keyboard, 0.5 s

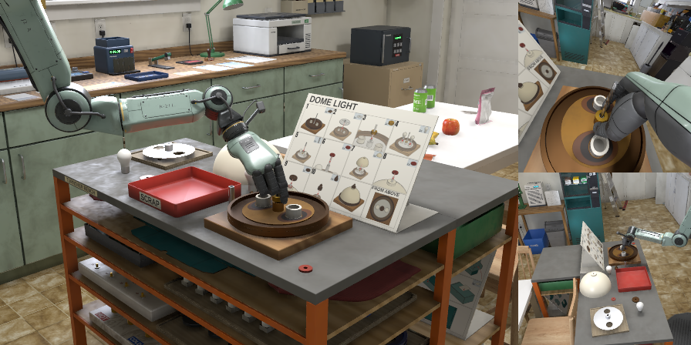R 39 514 1390, 32 94 15, 43 0 -90, 23, tips 20 27 148, 20 85 150, 8 53 89, -13 48 79. Base. Camera 606, 0 31 95, 100 1 0

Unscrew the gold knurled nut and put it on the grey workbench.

> a1 w2 e32
